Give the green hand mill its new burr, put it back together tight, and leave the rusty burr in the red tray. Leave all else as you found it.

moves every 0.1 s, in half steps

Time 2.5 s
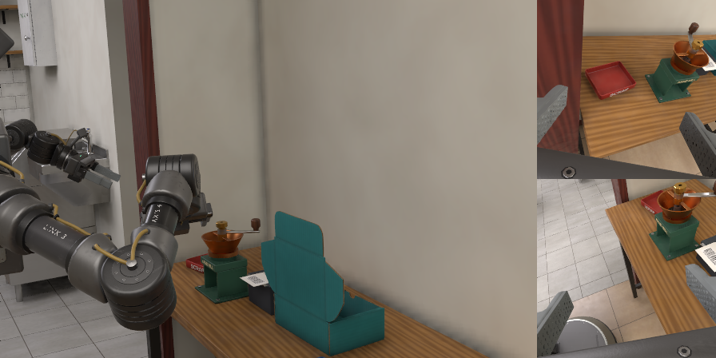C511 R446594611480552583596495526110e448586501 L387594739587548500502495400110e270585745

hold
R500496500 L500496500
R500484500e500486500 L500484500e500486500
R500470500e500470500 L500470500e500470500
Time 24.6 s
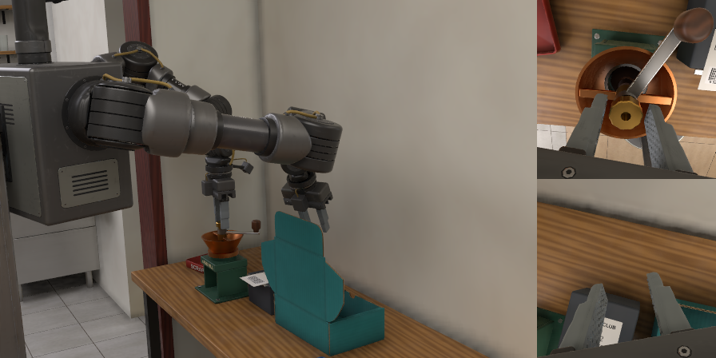C511 R524615673524591535582500443040e518549590 L464617695500600500526500403038e414513707

L500500500500616500500e498500502
L500500498500616500500
L500500500500614500500e500500500
L500498500500614500500e498500502
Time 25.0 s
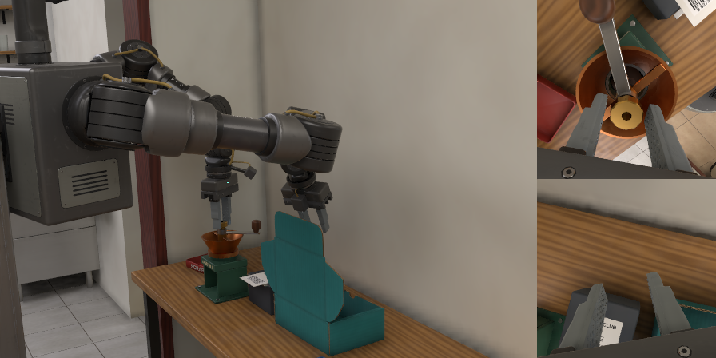C511 R524615673524591535582500443040e518549590 L464617694500600500445500416038e414513706

L500500500500616500500e498506504
L500500500500616500500e500506502
L498500500500614500500
L498500500500600500500
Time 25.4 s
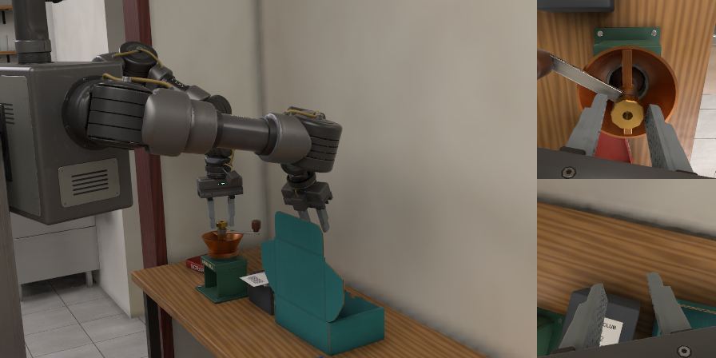C511 R524615673524591535582500443040e518549590 L464617695500600500403500474038e414513707

L500498498500580500500
L500498500500550500500
L500500500500520500500
hold
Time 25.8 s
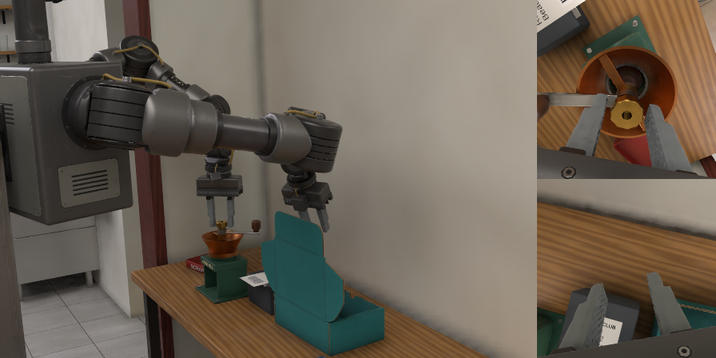C511 R524615673524591535582500443040e518549590 L464617694500600500403500524038e415510705

L500500502500500500462
hold
hold
hold
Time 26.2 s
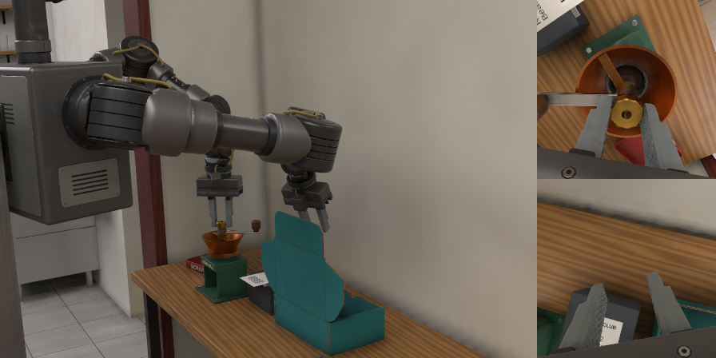C511 R524615673524591535582500443040e518549590 L464617695500600500403500524029e415510705

hold
L500500498500472500500
L500500498500426500500
L500500498500394500500
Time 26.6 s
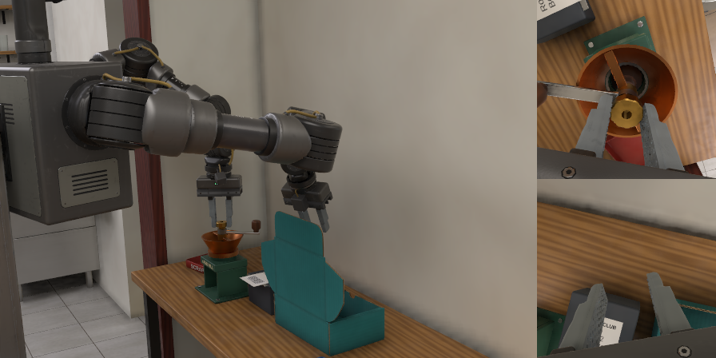C511 R524615673524591535582500443040e518549590 L464617695500600500400500501028e414512706

L500500498500384500500
L502500498500384500500
L502500498500384500500
L502500498498384498500
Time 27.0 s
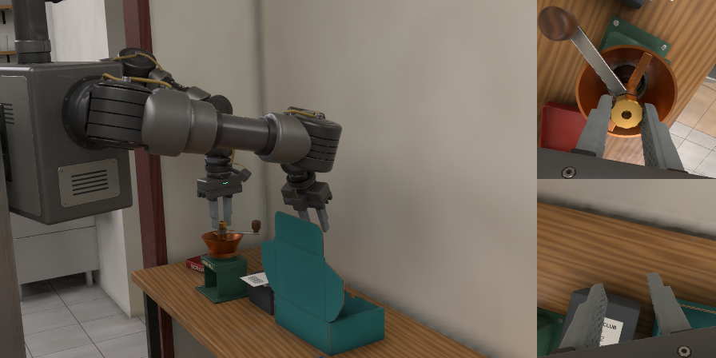C511 R524615673524591535582500443040e518549590 L464617695500600500425500434028e412518709

L502500500500384498500
L500500500500386500500
L500500500500384498500
L502500500500386498500e496508504
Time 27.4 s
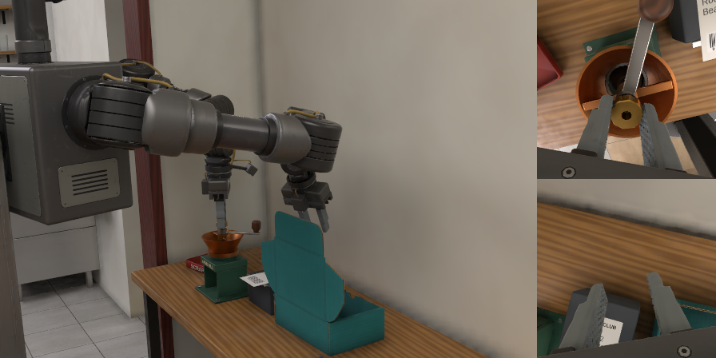C511 R524615673524591535582500443040e518549590 L464617695500600500510500400027e411524711

L502500500500386500500
L502500500500384500500e500496502
L502500500500386500500e500498502
L500500500500386500500e500492500
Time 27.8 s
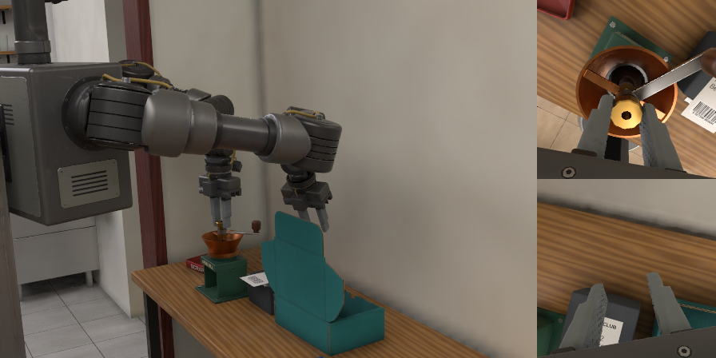C511 R524615673524591535582500443040e518549590 L464617695500600500573500432027e411524711

L500500500500384500500
L500500500500384500500e498500498
L500500500500386500500e500496500
L500500500500384500500e500496500
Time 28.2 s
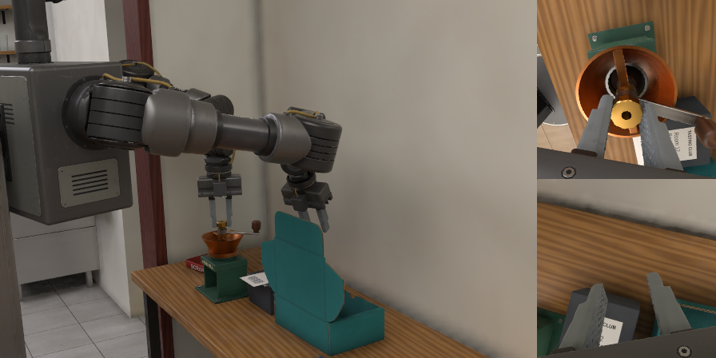C511 R524615673524591535582500443040e518549590 L464617695500600500598500519027e411524711

L502500500500384500500e500504498
L502500500500386500500e500500500
L500500500500386500500e500496500
L500500500500384500500e500498500
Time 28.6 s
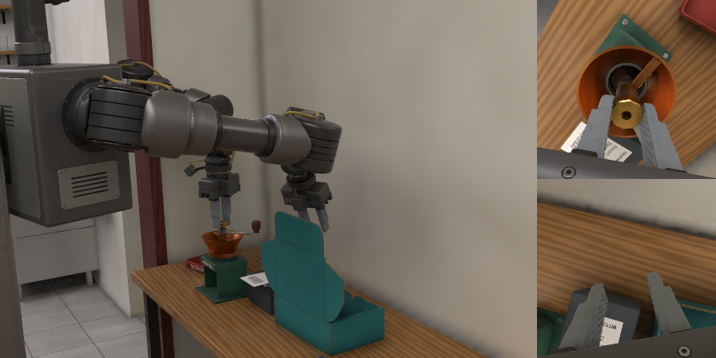C511 R524615673524591535582500443040e518549590 L464617695500600500551500586027e410524711

L500500500500384500500e500498500
L500500500500386500500e500502500
L500500500500386500500
L502500500500398500500
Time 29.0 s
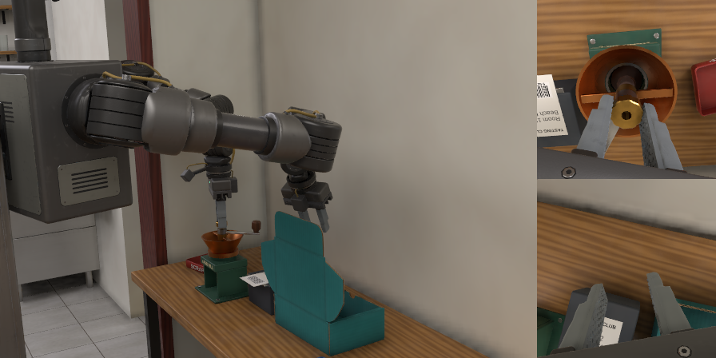C511 R524615673524591535582500443040e518548590 L464617695500600500472500596027e410525712

L502500500500418500500e500512502
L500500500500450500500
L500500500500478500500
hold
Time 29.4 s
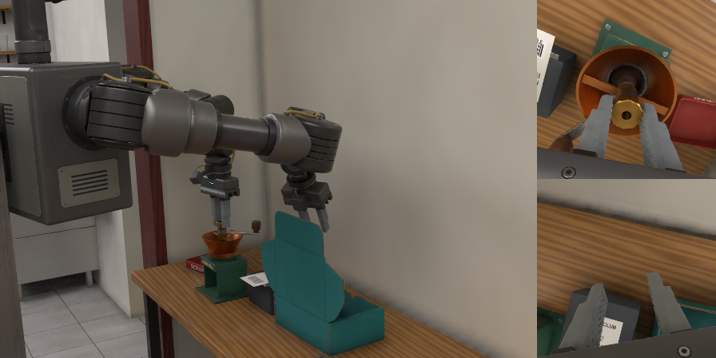C511 R524615673524591535582500443040e518549590 L464617695500600500436500577027e410526712

hold
L500500500500500500511
hold
hold
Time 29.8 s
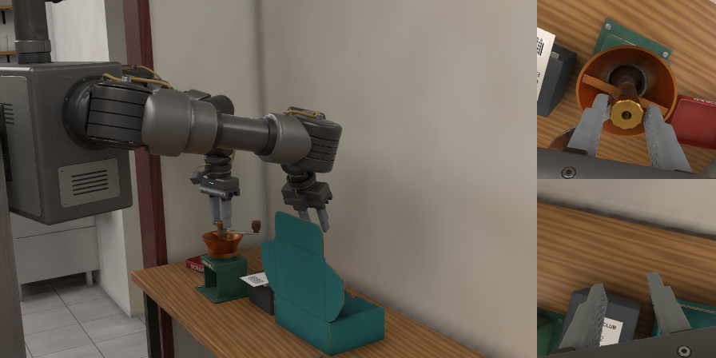C511 R524615673524591535582500443040e518549590 L464617695500600500435500576038e410527712

hold
hold
L500498500500530500500e502486498
L500498500500574500500
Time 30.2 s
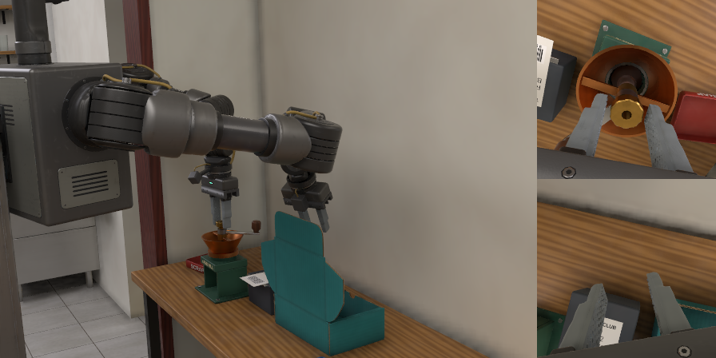C511 R524615673524591535582500443040e518549590 L464617695500600500447500585038e410526712

L500500500500604500500
L500500500500614500500e508472490
L500500498500616502500
L500498500500616500500
